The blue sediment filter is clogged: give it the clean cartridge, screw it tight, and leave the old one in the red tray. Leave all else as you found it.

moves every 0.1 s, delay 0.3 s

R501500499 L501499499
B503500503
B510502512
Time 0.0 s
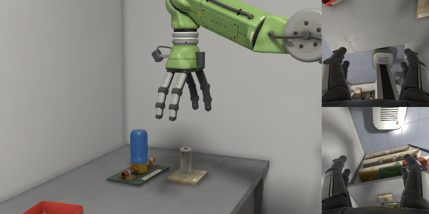C510 R625565527500600500440500420126t518426647i518574647m482574647r482426647e683530486 L513543496500600500560500580126t518574647i518426647m482426647r482574647e571500449

B519503524
B529505536
B537507546
B543508553
B547509558
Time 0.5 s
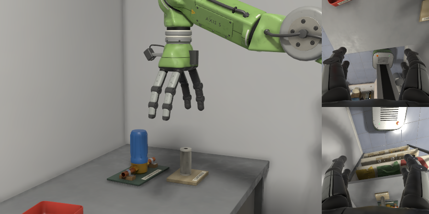C510 R616565528500600500444500417126t518426647i518574647m482574647r482426647e678530489 L507542491500600500556500583126t518574647i518426647m482426647r482574647e567500448

B550510562
B550510562
B548510560
B544509555
B539508549
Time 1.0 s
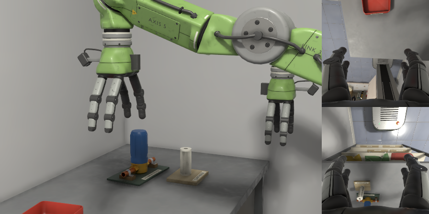C510 R573565526500600500463500407126t518426647i518574647m482574647r482426647e645530500 L474543466500600500537500593126t518574647i518426647m482426647r482574647e545500437

B532506540
B524504529
B514502518
hold
hold
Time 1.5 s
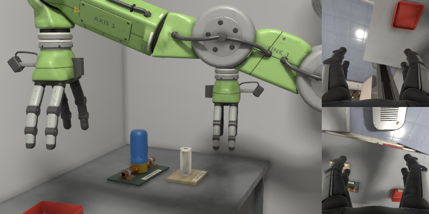C510 R537565515501600500481500402126t518426647i518574647m482574647r482426647e609530504 L451544437500600500519500598126t518574647i518426647m482426647r482574647e525500421

hold
hold
hold
hold
hold
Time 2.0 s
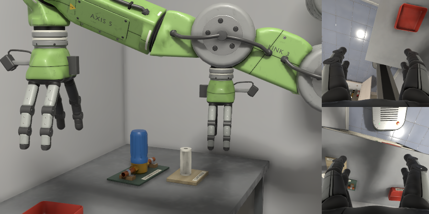C510 R537565515500600500482500402126t518426647i518574647m482574647r482426647e607530504 L452543436500600500517500598126t518574647i518426647m482426647r482574647e524500420

hold
hold
hold
R493500505500504500500t500504500i500496500m500496500r500504500
R481501511500509500500t500509500i500491500m500491500r500509500
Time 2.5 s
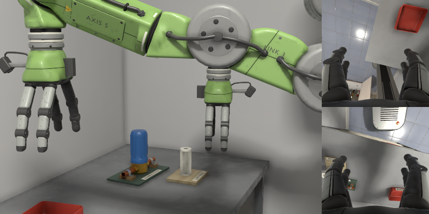C510 R535565514500600500482500402126t518426647i518574647m482574647r482426647e607530504 L450543436500600500517500598126t518574647i518426647m482426647r482574647e524500420

R469502518500517500500t500512500i500488500m500488500r500511500
R462503524500524500500t500510500i500489500m500489500r500511500
R462499526501529501500t500507500i500489500m500489500r500511500
R465495528501532501500t500505500i500489500m500489500r500511500
R464496534501539501500t500505500i500489500m500489500r500511500
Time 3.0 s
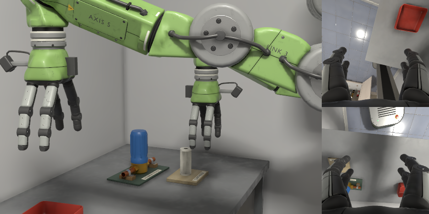C510 R524566522501600499459500409107t518438647i518561647m482561647r482438647e593531507 L451543436500600500518500598126t518574647i518426647m482426647r482574647e524500420

R462497541501547502500t500506500i500489500m500489500r500511500e456497520
R461498547501553502500t500507500i500489500m500489500r500511500e457492524
R462499551501556502500t500508500i500490500m500490500r500510500e459488527
R466499555501556502500t500509500i500496500m500496500r500504500e462486530
R471499557502554502500t500509500i500497500m500497500r500504500
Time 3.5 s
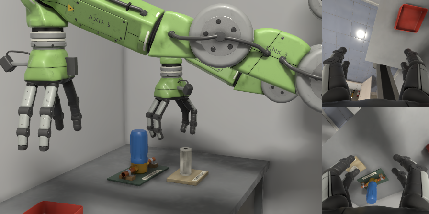C510 R505565539501600499411501455085t518446647i518547647m482547647r482453647e575529514 L451543436500600500518500598126t518574647i518426647m482426647r482574647e524501420

R475498558502551502500t500504500i500499500m500499500r500501500
R478498559501547502500t500503499i500488498m500488498r500511498
R482498555501539502500t500501500i500499500m500499500r500501500
R485499547502530502500t500505499i500495499m500495499r500505499
R489499534502520502500t500503500i500505500m500505500r500496500
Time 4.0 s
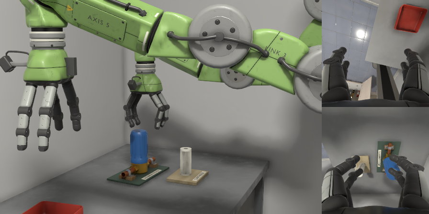C510 R487566570502600499414502551067t518457647i518540647m482540647r482460647e554523531 L451543436500600500518500598126t518574647i518426647m482426647r482574647e524501420

R493498521501511502500i500503500m500503500r500497500
R497498509501505501500
hold
hold
R501499499501500501500
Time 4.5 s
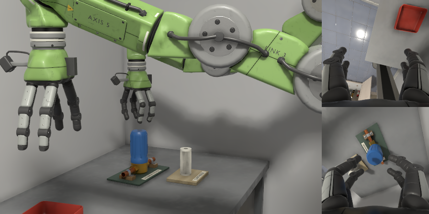C510 R480566590501600499443501582061t518461646i518538646m482538646r482462646e542516546 L451543436500600500518500598126t518574647i518426647m482426647r482574647e524501420

hold
R502500499
R503505498
R504513497500501500500
R504523496500503500500
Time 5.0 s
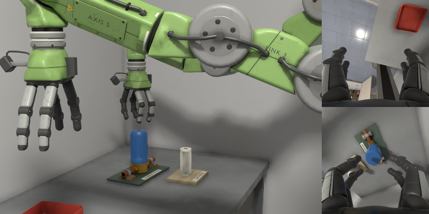C510 R480566590500600500443500582061t518461646i518538646m482538646r482461646e543516546 L451543436500600500518500598126t518574647i518426647m482426647r482574647e524500420

R504531497501504501500
R503531498501504501500
R502526498500503501500
R501518498500502501500
R501513499
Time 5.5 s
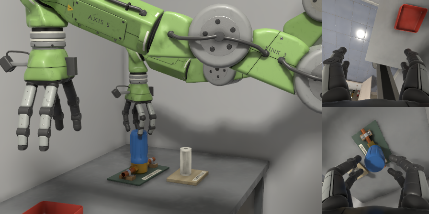C510 R482578589500600500447500585062t518461646i518538646m482538646r482461646e544522545 L451543436500600500518500598126t518574647i518426647m482426647r482574647e524500420

R501505499500501500500
hold
hold
hold
hold
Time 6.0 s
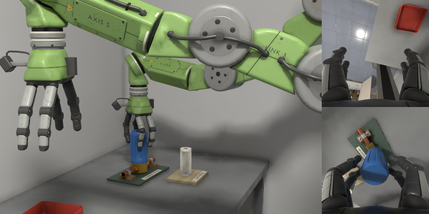C510 R482586589500600500449500586062t518461646i518538646m482538646r482461646e545526544 L451543436500600500518500598126t518574647i518426647m482426647r482574647e524500420

hold
R502498498
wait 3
Rt500506500i500494500m500494500r500506500
Rt500511500i500489500m500489500r500511500
Rt500512500i500488500m500488500r500512500
Rt500512500i500488500m500488500r500512500
Rt500505500
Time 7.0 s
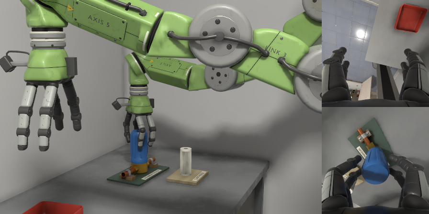C510 R482585589500600500449500586060t518462647i518538646m482538646r482462646e545526544 L451543436500600500518500598126t518574647i518426647m482426647r482574647e524500420

Rt500508498i500487497m500488497r500511497
Rt500516494i500477492m500478492r500521492
Rt500517494i500475491m500476491r500523492
R502499498501487500500r500522492
R502499498501463500500
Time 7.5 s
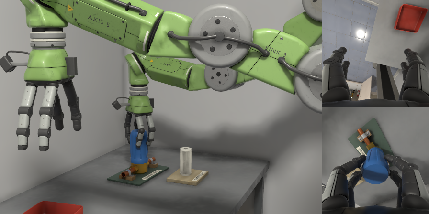C510 R482585589500600500449500586039t519473647i518528647m482527647r482473647e545526544 L451543436500600500518500598126t518574647i518426647m482426647r482574647e524500420

R502500498500447500500t499518494i500472490m500475491r500525491
R502500498500442500500t499520493i500469488m500471489r500528489
R502500498500441500500t499522491i500466485m500468486r500531487
R502500498500442500500
R502499498500442500500
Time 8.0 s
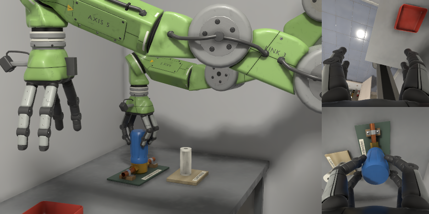C510 R482585589499600500411499545038t519474646i518528647m482527646r482474646e546526544 L451543436500600500518500598126t518574647i518426647m482426647r482574647e524500420

R502499498500441499500e497488501 Le498501500
R502499498500441499500
R502499498500442500500
R503499498500442500500
R503499498500442500500
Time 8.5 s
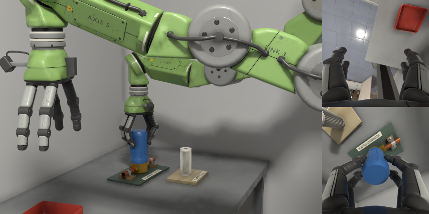C510 R482585589500600499420500440038t519474646i518527646m482526646r482474646e545522544 L451543436500600500518500598126t518574647i518426647m482426647r482574647e524501420

R503499498500442500500
R503499498500442500500
R503499498500442500500
R503499498500442500500
R503499498500442500500
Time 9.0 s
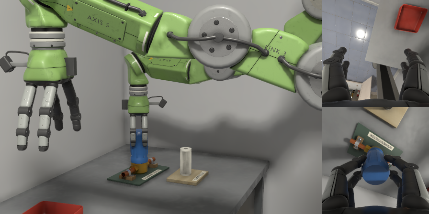C510 R481585589500600499517499401037t519474646i518527646m482526646r482474646e545519545 L451543436500600500518500598126t518574647i518426647m482426647r482574647e524501420

R503499499501442500500
R503499499501442500500e498500500
R502499499500442500500
R502499499500442500500e498500501
R502499499500442500500
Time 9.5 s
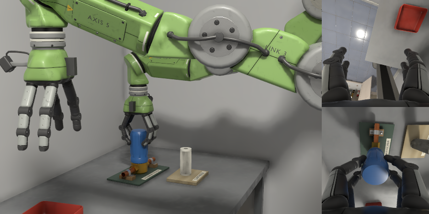C510 R482585589500600500595500470038t519473646i518527646m482526646r482474646e545515544 L451543436500600500518500598126t518574647i518426647m482426647r482574647e524501420

R502499499500442500500
R502499499500442500500
R502499499501442500500
R502499499501442500500
R502499499500455500500i501468486m501469487r501531487
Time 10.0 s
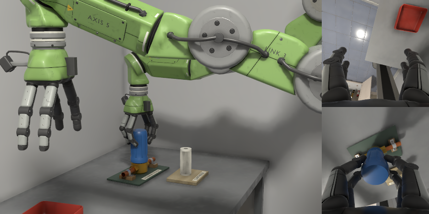C510 R482585589500600500562500579038t519473646i518527646m482526646r482474646e545514544 L451543436500600500518500598126t518574647i518426647m482426647r482574647e524501420

R502499499500478500500
hold
hold
Rt499517495i501475491m501476492r501524492
Rt500506499i500491498m500492498r500509498
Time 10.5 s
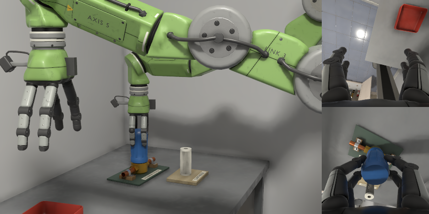C510 R482585589500600500503500600038t519473646i518527646m482526646r482474646e545511544 L451543436500600500518500598126t518574647i518426647m482426647r482574647e524501420

Rt500499500i500501500m500501500r500499500
Rt500499500i500501500m500501500r500499500
Rt500498500i500501500m500501500r500499500
Rt500498500i500501500m500501500r500498500
Rt500495500i500505500m500506500r500494500
Rt499494500i500506500m500507500r500493500
Rr500495500
Rt499498500i500502500m500503500
R501498498500504500500
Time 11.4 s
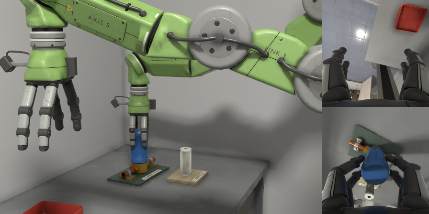C510 R482585589500600501503499600050t519467646i518533646m482532646r482467646e545511544 L451543436500600500518500598126t518574647i518426647m482426647r482574647e524501420

R501498499500525500500
R501499499500547500500
R501499499500557500500
R501499499500559500500
R501498499500559500500
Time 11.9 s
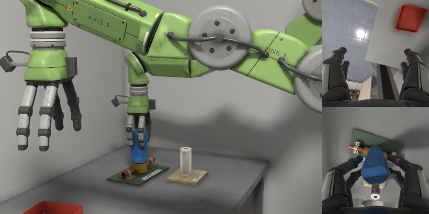C510 R482585589500600500539500592054t518465646i518535646m482535646r482465646e545513544 L451543436500600500518500598126t518574647i518426647m482426647r482574647e524501420

R502498498500559500500
R502499498501559500500
R501499499500559500500
R501498499500559500500
R501498499500559500500
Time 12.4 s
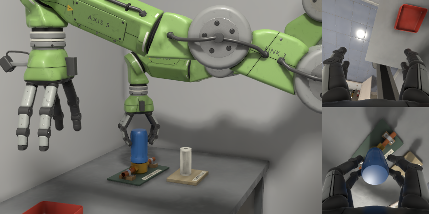C510 R482585589500600500599500516054t518465646i518535646m482535646r482465646e545517544 L451543436500600500518500598126t518574647i518426647m482426647r482574647e524501420

R501499498500559500500
R501499499500559500500
R502499499500559500500
R502498499500559500500
R502499498500559500500
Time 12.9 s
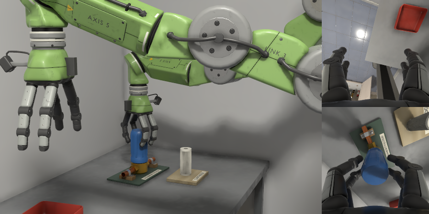C510 R482585589500600499548499412054t518465646i518535646m482535646r482465646e545522544 L451543436500600500518500598126t518574647i518426647m482426647r482574647e524501420

R501498499500559500500
R501499499500559500500
R501498499500559500500
R501499498500560500500
R501499498500559500500
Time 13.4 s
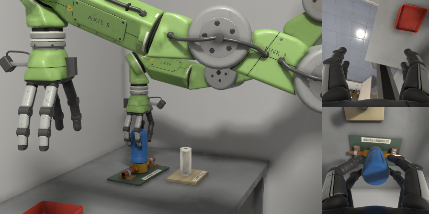C510 R482585589500600500442499419054t518465646i518535646m482535646r482465646e545526544 L451543436500600500518500598126t518574647i518426647m482426647r482574647e524501420

R502499499500559500500
R502498499500555500500
R501498499500534500500
R501498499500512500500
hold
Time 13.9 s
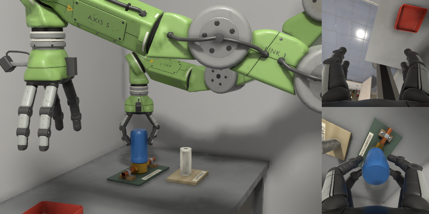C510 R482585589500600500400500506054t518465646i518535646m482535646r482465646e545528544 L451543436500600500518500598126t518574647i518426647m482426647r482574647e524501420

hold
Rt500502500i500498500m500498500r500502500
Rt500504500i500495500m500495500r500504500
R501499498500499500500t500504500
Rt500504500i500495500m500495500r500504500
R501499499500499501500t500504500i500495500m500496500r500504500
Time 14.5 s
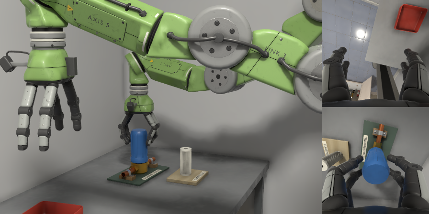C510 R482585589500600500403500526053t518466646i518534646m482534646r482466646e545528544 L451543436500600500518500598126t518574647i518426647m482426647r482574647e524501420

R502499499500495501500t500501500i500499500m500499500r500501500
R502499499500474500500t500506499i500490498m500490498r500510498
R502499499501452500500t500514496i500477493m500478494r500522494
R502498498501443500500t500520493i500469488m500470489r500529489
R502498498500441500500t500517495i500474491m500475491r500524492
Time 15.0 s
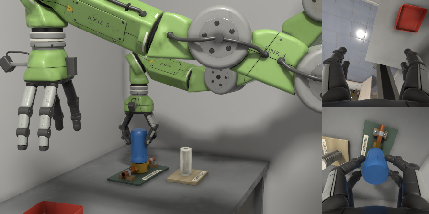C510 R482585589499600499400499508043t518471646i518529646m482529646r482471646e545528544 L451543436500600500518500598126t518574647i518426647m482426647r482574647e524501420

R502498498500441500500t500513496i500478493m500479493r500520494
R502498498500441500500t500511497i500481495m500482495r500517495
R502498498500440500500t500509498i500484496m500484496r500514496
R502498498500440500500t499508498i500485496m500486496r500513496
R502498498500441500500t499507498i500486496m500487496r500512497
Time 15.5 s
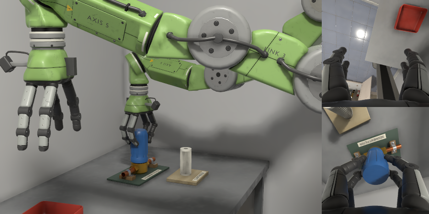C510 R482585589499600499438499421038t519473646i518527646m482527646r482474646e545526544 L451543436500600500517500598126t518574647i518426647m482426647r482574647e524501420

R502498499501441500500i500487497m500488497r500512497
R502498499501441500500i500488497r500511497
R502498499500441500500i500487497r500512497
R502498499500440500500
R502498499500440500500t500509498m500487497r500513497
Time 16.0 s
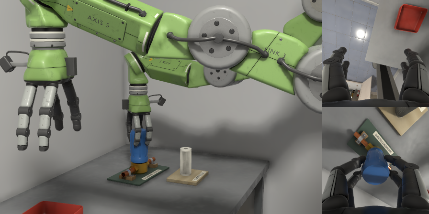C510 R482585589500600500545500411039t518472646i518527646m482527646r482473646e545523544 L451543436500600500518500598126t518574647i518426647m482426647r482574647e524501420

R502498499500441500500
R502498499500441500500i500487496m500487496
R502498499500441500500
R502498499500441500500m500488497
R502498499500441500500t500508498i500488497
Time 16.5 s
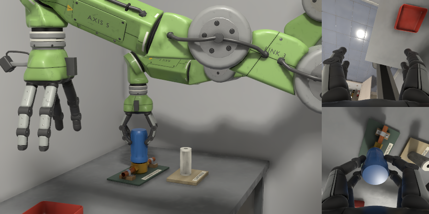C510 R482585589501600500600499502039t519472646i518527646m482527646r482472646e545520544 L451543436500600500518500598126t518574647i518426647m482426647r482574647e524501420

R502498499500440500500
R502498499500440500500
R502498499500445500500
R502498498500466500500
R502499498500488500500
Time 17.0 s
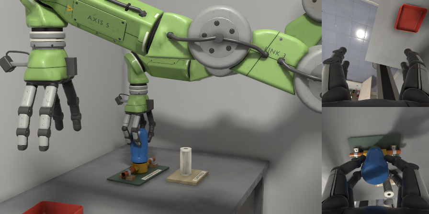C510 R482584589501600500542499591039t519472646i518527646m482526646r482472646e545516544 L451543436500600500518500598126t518574647i518426647m482426647r482574647e524501420

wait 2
Rt500504499i500494499m500494499r500506499
Rt500501500i500499500m500499500r500501500
Rt500499500i500501500m500501500r500499500
R502499498500501500500t500498500i500501500m500501500r500498500
Rt500497500i500502500m500502500r500498500
R501499499500505501500t500497500i500502500m500502500r500497500
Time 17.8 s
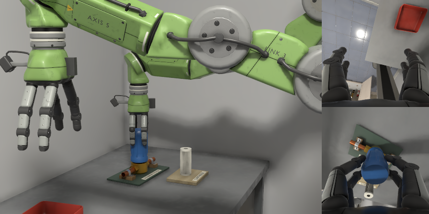C510 R482584589500600500501500600041t519472646i518529646m482528646r482472646e545514544 L451543436500600500518500598126t518574647i518426647m482426647r482574647e524501420

R501498499500526501500t500496500i500505500m500506500r500495500
R501498499500548500500t499497500i500505500
R501499499500557500500
R501499498501559500500t499499500i500501500
R502499498500559500500
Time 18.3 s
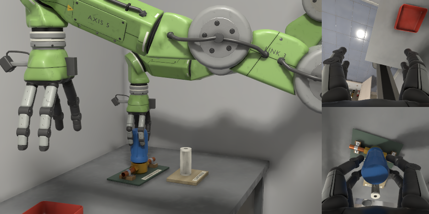C510 R482584589500600500539500592051t519467646i518534646m482533646r482467646e545516544 L451543436500600500518500598126t518574647i518426647m482426647r482574647e524501420

R501498499500559500500
R501498499500559500500
R501499499500559500500
R502499499500560500500
R501498499500559500500
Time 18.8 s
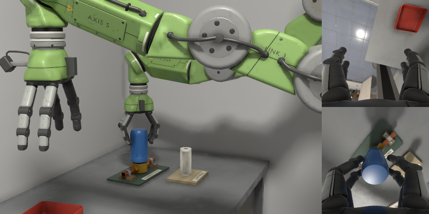C510 R482584589500600500599500517053t518466646i518535646m482535646r482466646e545520544 L451543436500600500518500598126t518574647i518426647m482426647r482574647e524501420

R501499498500559500500
R501499499500559500500
R502499499500559500500
R502498499500559500500
R501498498500559500500
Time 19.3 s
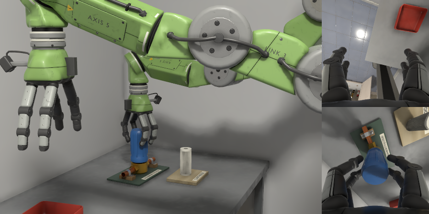C510 R482584589500600499557499418053t518466646i518535646m482535646r482466646e545523544 L451543436500600500518500598126t518574647i518426647m482426647r482574647e524501420

R501499498500559500500
R501499499500559500500
R502499499500560500500
R502499499500560500500
R501499499500559500500
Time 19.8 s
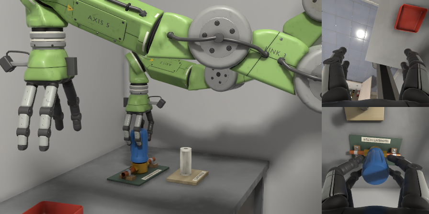C510 R482584589500600499451499413053t518466646i518535646m482535646r482466646e545526544 L451543436500600500518500598126t518574647i518426647m482426647r482574647e524501420

R501498499500559500500
R501498498500555500500
R501499498500534500500
R501498499500512501500
hold
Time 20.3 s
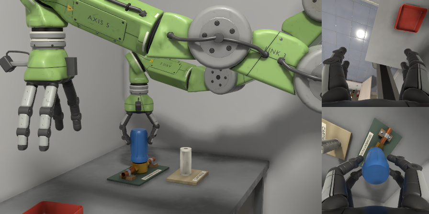C510 R482584589500600500400500506053t518466646i518535646m482535646r482466646e545528544 L451543436500600500518500598126t518574647i518426647m482426647r482574647e524501420

hold
R502499499500499500500t500502500i500497500m500497500r500502500
Rt500504500i500495500m500495500r500504500
R501499498500499500500
Rt500504500i500495500m500495500r500504500
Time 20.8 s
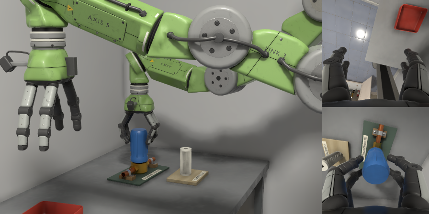C510 R482584589499600500403499526053t518466646i518535646m482535646r482466646e545529544 L451543436500600500518500598126t518574647i518426647m482426647r482574647e524501420

R501499499500499500500t500504500i500496500m500496500r500504500
R502499499500495500500t500505499i500492498m500492498r500508498
R502499498500474500500t500513497i500480494m500480494r500519495
R502499498500452500500t500520493i500469488m500470488r500529489
R502498498500443500500t500518494i500472490m500472490r500525491
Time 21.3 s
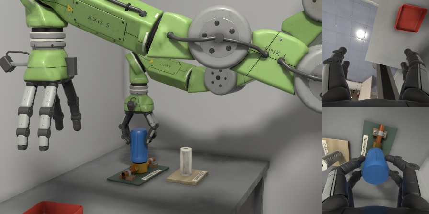C510 R482584589499600500403499523043t518471646i518530647m482530647r482471646e545529544 L451543436500600500518500598126t518574647i518426647m482426647r482574647e524501420

R502498498501441500500t500515495i500476492m500476492r500522493
R502498498501441500500t500512496i500478493m500479493r500519494
R502498498500441500500t500511497i500480494m500481494r500518495
R502498498500441500500i500481495m500482495r500517495
R502498498500440500500t500510497i500482495
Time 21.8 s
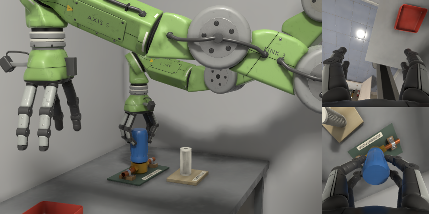C510 R482584589500600500430500428039t519473646i518528646m482528646r482473645e545527544 L451543436500600500518500598126t518574647i518426647m482426647r482574647e524501420

R502498498500440500500r500516495
R502498498500441500500m500483495
R502498498500441500500
R502498499500441500500t499511497r500517495
R502498499500441500500r500518495
